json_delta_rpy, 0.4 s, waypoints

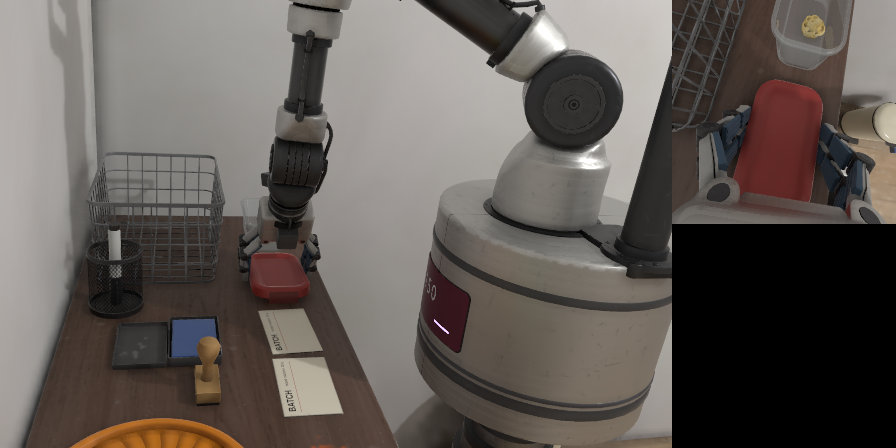R 350 -281 22, 0 -45 -89, -100 0 0, 97. Camera 525 728 509, -25 -90 -36, -97 23 10

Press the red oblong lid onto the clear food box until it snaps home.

{"arm": {"position": {"x": -1.0, "y": 1.1, "z": 19.5}, "grip": 0.73}}
